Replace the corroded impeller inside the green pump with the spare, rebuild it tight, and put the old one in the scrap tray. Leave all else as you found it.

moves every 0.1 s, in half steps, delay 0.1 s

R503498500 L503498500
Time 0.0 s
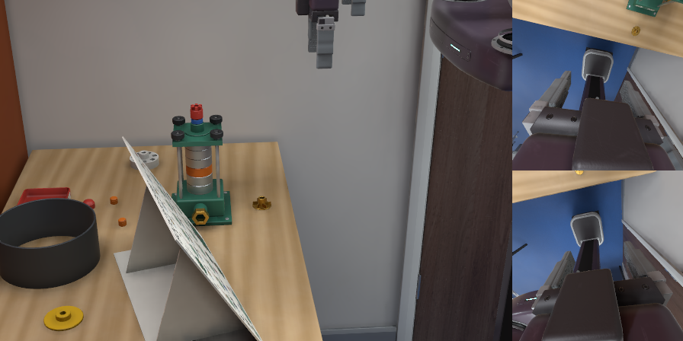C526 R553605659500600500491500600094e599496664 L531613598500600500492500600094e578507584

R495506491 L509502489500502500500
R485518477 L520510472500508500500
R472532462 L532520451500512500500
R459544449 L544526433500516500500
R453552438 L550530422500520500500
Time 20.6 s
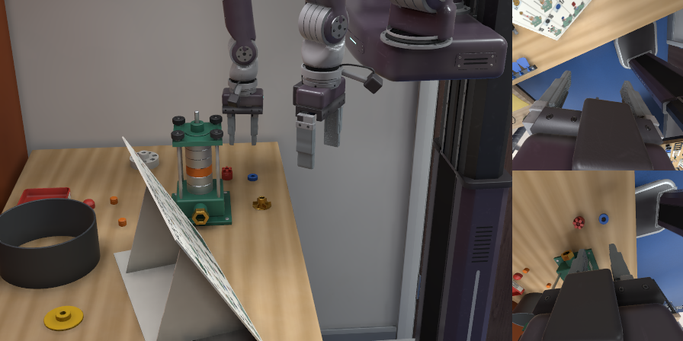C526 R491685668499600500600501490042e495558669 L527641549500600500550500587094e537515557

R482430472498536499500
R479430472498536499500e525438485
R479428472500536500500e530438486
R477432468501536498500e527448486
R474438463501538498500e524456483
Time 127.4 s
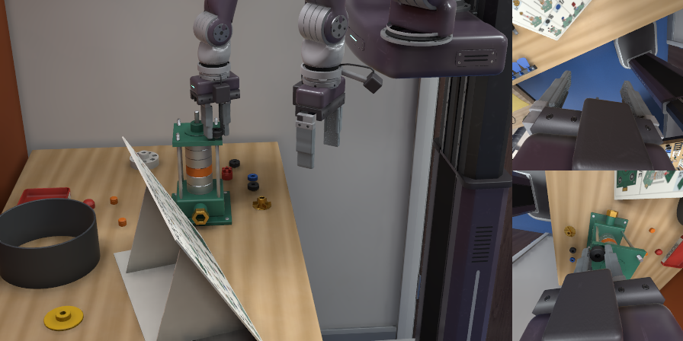C526 R479666629500600501420501440028e505546645 L527641549500600500550500587094e537515556

R501498498500386500500
R501498498500388500500
R501498498500388500500
R503498500500400500510
R503498500500468500509
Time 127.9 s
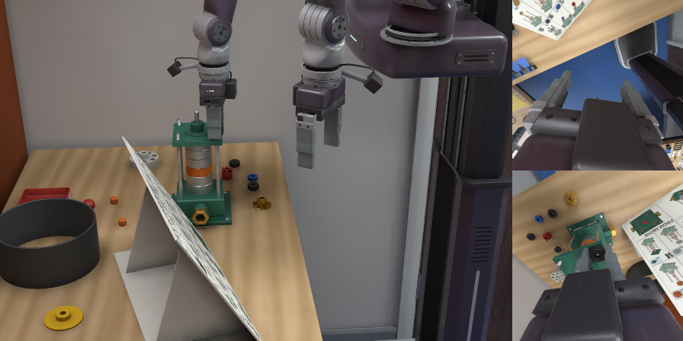C526 R478666628500600500509500400028e505546644 L528641549500600500550500587094e537515556

R502498501500540500500
R502498501500576500500
R502498504500584500500
R502498504500584500500
R503498503500572500463
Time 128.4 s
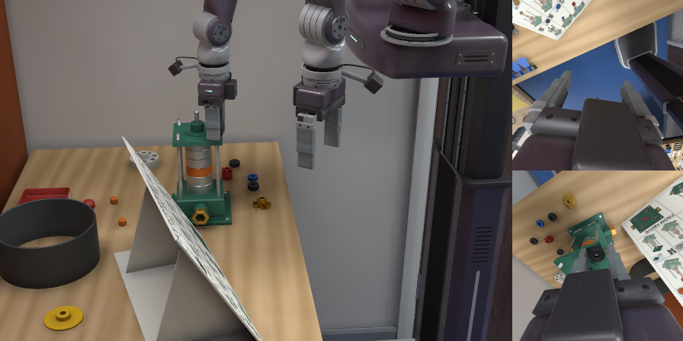C526 R478666628500600501467501406037e505546645 L528641549500600500550500587094e537515556

R502498501499514502500
R500500500499452502500
R500498500500422500500
R500498500500418500500
R502498501500416500500
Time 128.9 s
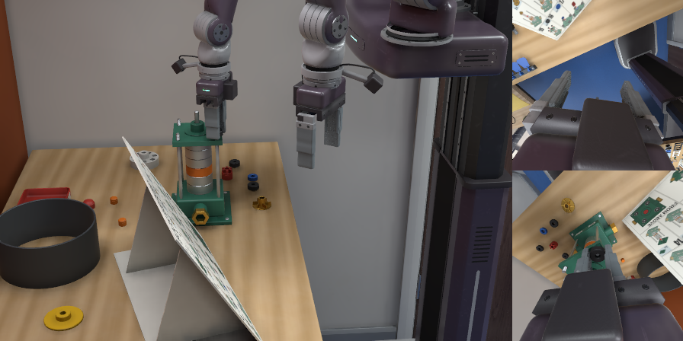C526 R479666628500600501485501401027e506546645 L528641549500600500550500587094e537515556

R502498501499422502500
R502492501499450502500
R502486501
R502488501
hold
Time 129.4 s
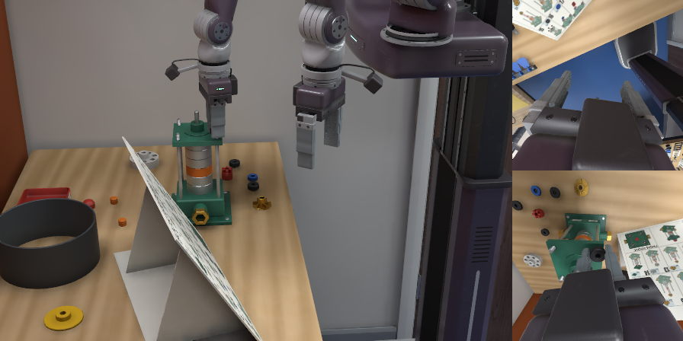C526 R478664628500600500529500404027e506544645 L527641549500600500550500587094e537515556

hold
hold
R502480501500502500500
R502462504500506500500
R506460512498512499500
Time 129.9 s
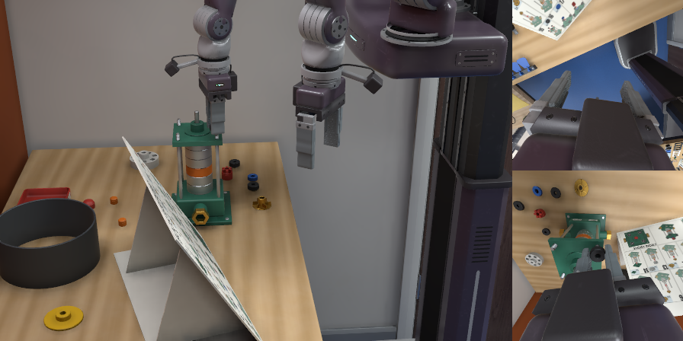C526 R478660628499600500527500404027e507541646 L527641549500600500550500587094e537515556

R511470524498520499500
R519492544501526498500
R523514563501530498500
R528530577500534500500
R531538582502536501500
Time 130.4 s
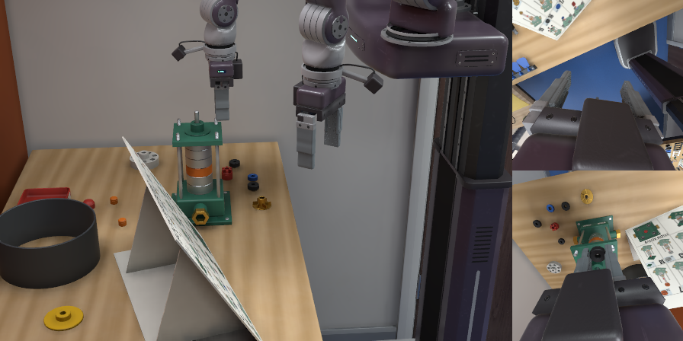C526 R483660641500600500503500400027e506538653 L528641549500600500550500587094e537515556

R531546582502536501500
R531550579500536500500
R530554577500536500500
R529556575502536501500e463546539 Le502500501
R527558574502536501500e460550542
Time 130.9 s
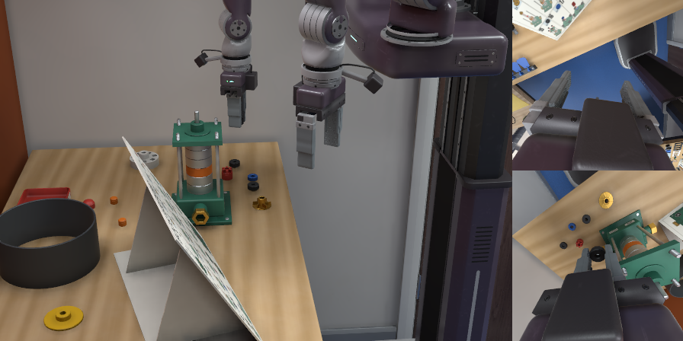C526 R491674661500600500469500405027e499547663 L528641549500600500550500587094e537515557

R529560575500534500500e464556553
R529560575500534500500
R527558574502536501500
R529558575502536501500
R530560574502536501500
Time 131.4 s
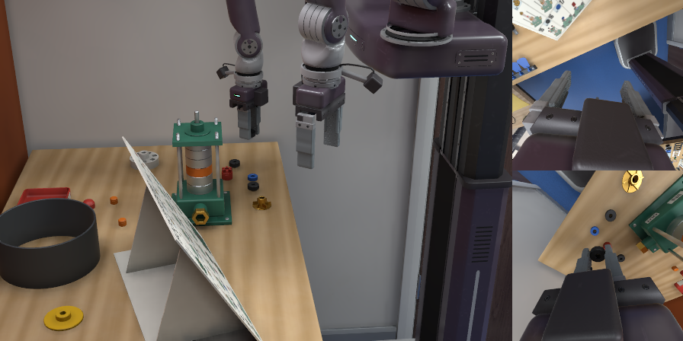C526 R498690680501600500440500420027e493563680 L527641549500600500550500587094e537515557

R525564567502536501500
R521566556502536501500
R517572545502536501500
R513574531502534501500
R506560518502526501500
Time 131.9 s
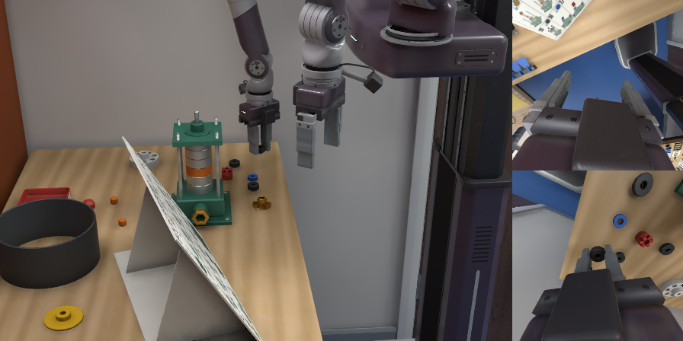C526 R504709694501600500417501444027e494582695 L527641549500600500550500587094e537515557

R502546507502518501500
R502530501
R501520498
R500508500499500502500
R500504500
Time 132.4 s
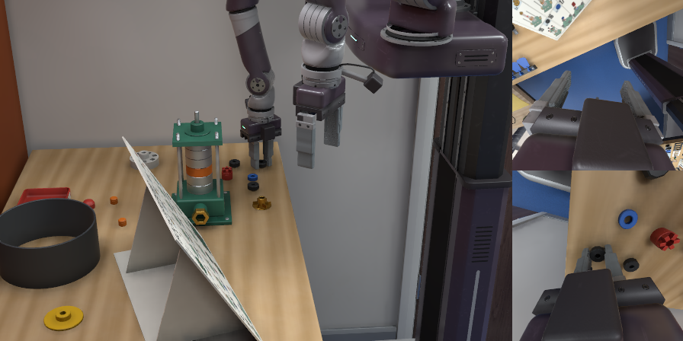C526 R504716694500600500413500451027e495589696 L528641549500600500550500587094e537515557

hold
hold
R502500501
hold
hold
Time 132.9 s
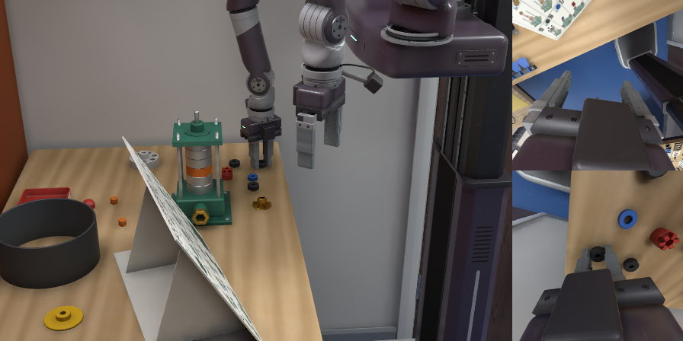C526 R504716694500600500413500451027e495589696 L527641549500600500550500587094e537515557

hold
R502498501
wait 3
R503498500500500500514
hold
hold
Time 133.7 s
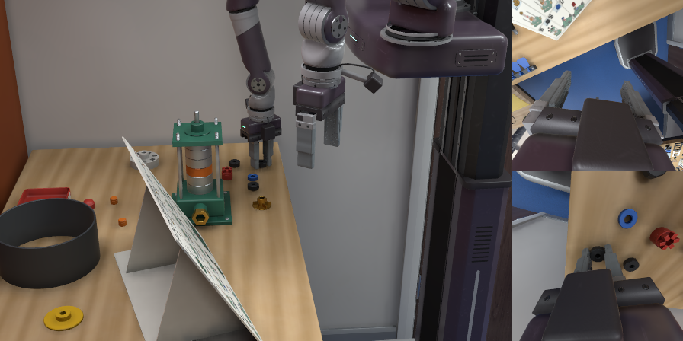C526 R504716694500600500413500451040e495589696 L527641549500600500550500587094e537515557

hold
R500496500
R500478500500504500500
R500460500500508500500
R498452496500520500500
R496452489500530500518
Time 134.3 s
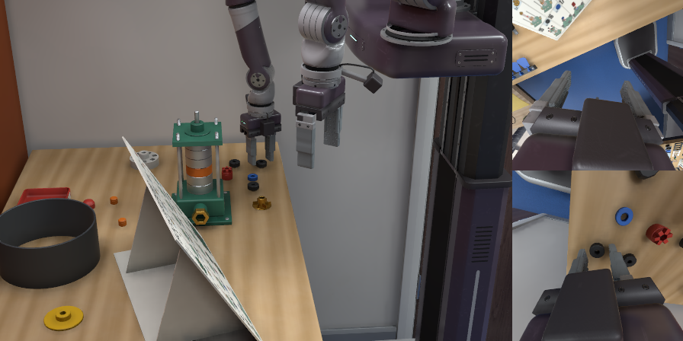C526 R504711694500600500411500455041e494582696 L527641549500600500550500587094e537515557

R491452480500536500500
R486454470500538500500
R482456465498538499500
R482458462498538499500
R482460462500538500500
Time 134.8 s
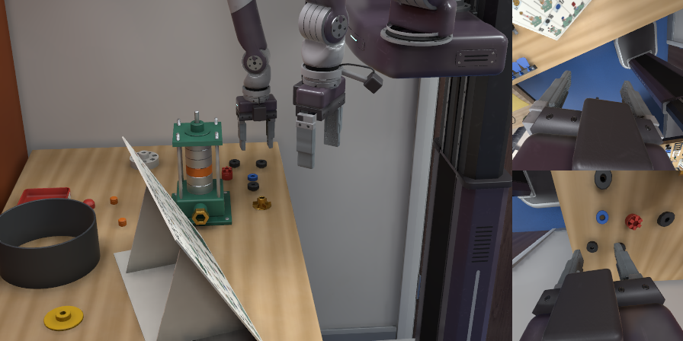C526 R500698688500600500401500487059e493570687 L527641549500600500550500587094e537515557

R483460463500536500500
R481458464497536500500
R481458464497538500500
R479460465498538499500
R481460464498536499500
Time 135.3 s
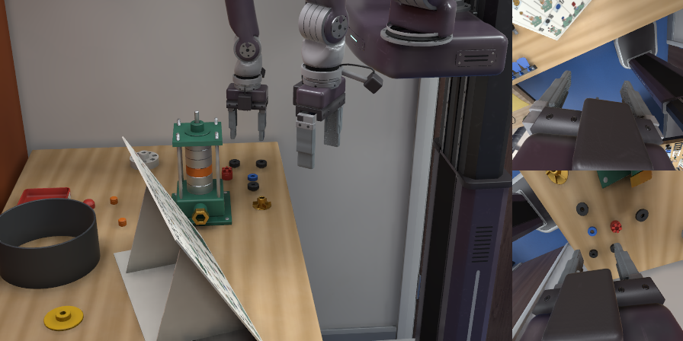C526 R494688678500600500402500522059e494559676 L528641549500600500550500587094e537515557

R481460464500536500500
R481458464500538500500
R482458465498536499500
R481458464498536499500
R481460464498538499500
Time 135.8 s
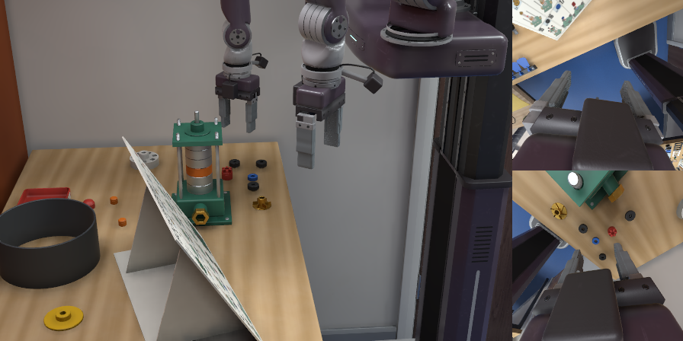C526 R489677668500600500415500553059e497549668 L528641549500600500550500587094e537515557

R479460462500538500500
R479460462500536500500
R479462459500536500500
R480464461500538500500
R480464461499538502500
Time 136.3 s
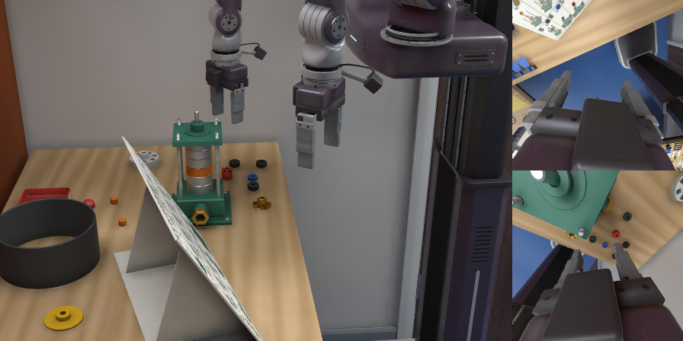C526 R483667657500600500439500579059e499541661 L527641549500600500550500587094e537515557

R479464459497538500500
R479464459498538499500
R476466460498536499500
R479468459500536500500
R479470459500536500500
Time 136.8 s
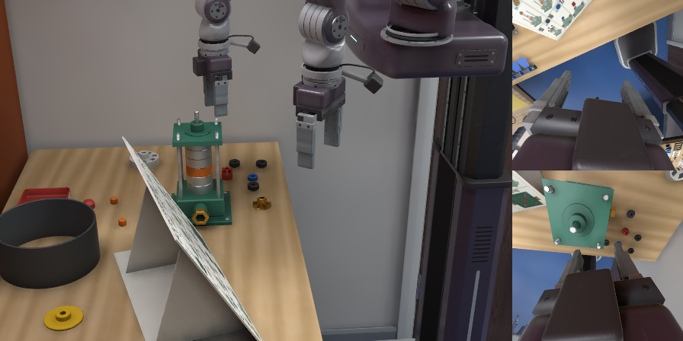C526 R476658646500600500470500595059e503536656 L528641549500600500550500587094e537515557

R481472464500532500500
R486480473497524500500
R491488482497516500500
R498494493500508500500
R500496500
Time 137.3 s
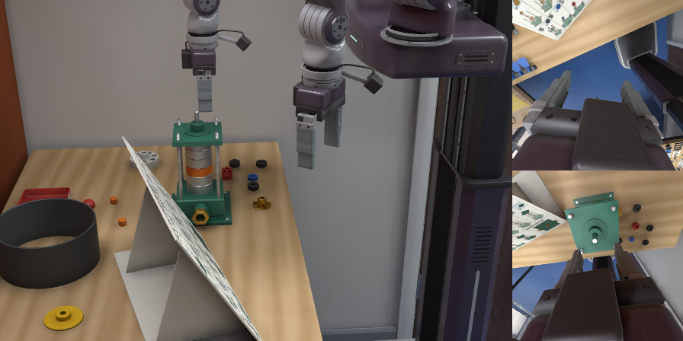C526 R472653638500600500493500600059e504535653 L528641549500600500550500587094e537515557

hold
hold
hold
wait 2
R487514500500500500488
R474532500
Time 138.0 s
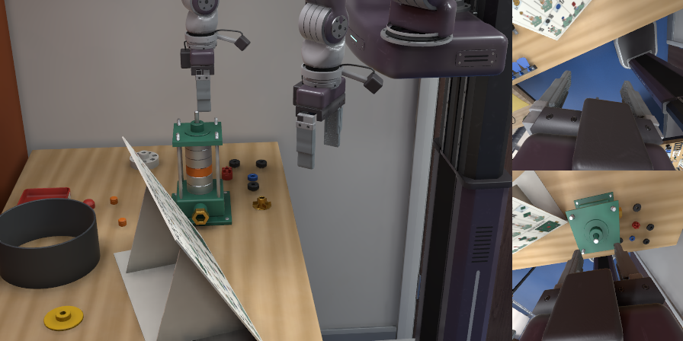C526 R472653638500600500493500600059e503536653 L528641549500600500550500587094e537515557

R477548502
R489554501
R499546502
R503530503
R503514503
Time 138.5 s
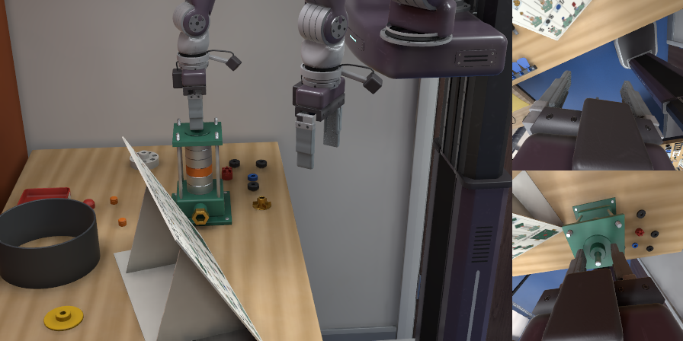C526 R467665638500600501493500600047e499547652 L527641549500600500550500587094e537515557

hold
hold
R500498503499500502460
R502500501499500502460
R502500501500500500464
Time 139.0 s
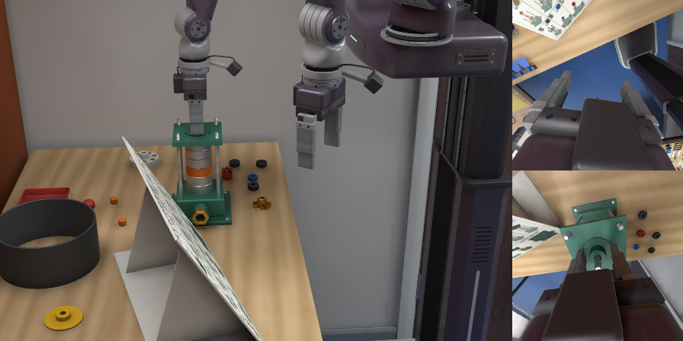C526 R467666638500600500493500600029e499548652 L528641549500600500550500587094e537515557

hold
hold
hold
R503482503
R503466503
R502452501
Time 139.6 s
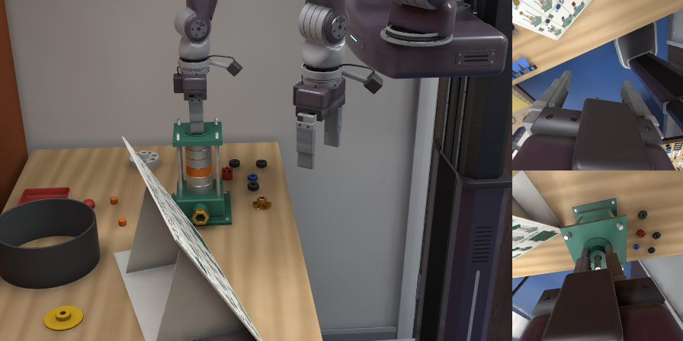C526 R468665638500600500493500600030e499545652 L527641549500600500550500587094e537515557

R502448501
R503442503
R502444501
R502450501
R502452504
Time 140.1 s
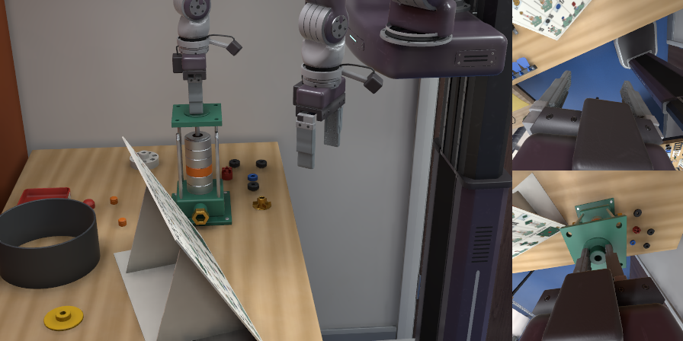C526 R467653638500600500493500600030e503536654 L528641549500600500550500587094e537515557

R501452514
R499454530
R496476556
R491502581
R488526594
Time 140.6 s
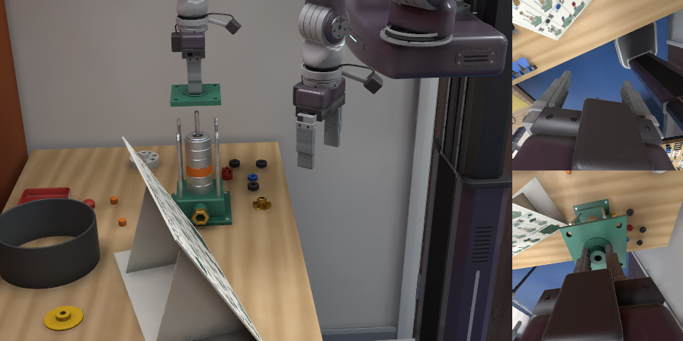C526 R467645646500600500493500600030e504530661 L528641549500600500550500587094e537515557

R488542596
R491556590
R493566582
R494572577
R494574577
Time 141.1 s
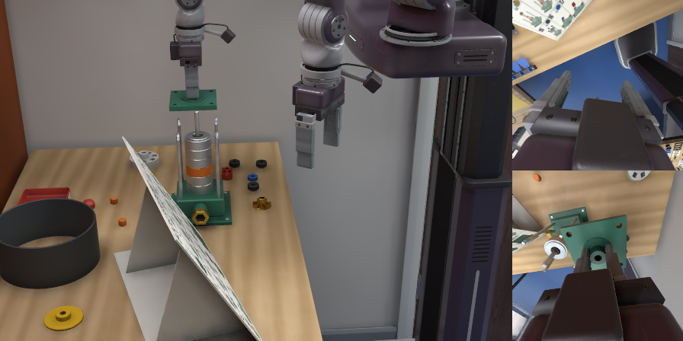C526 R463661669500600500493500600030e495543675 L527641549500600500550500587094e537515557

R492572576
R493572575
R493574575
R493572575
R495576573
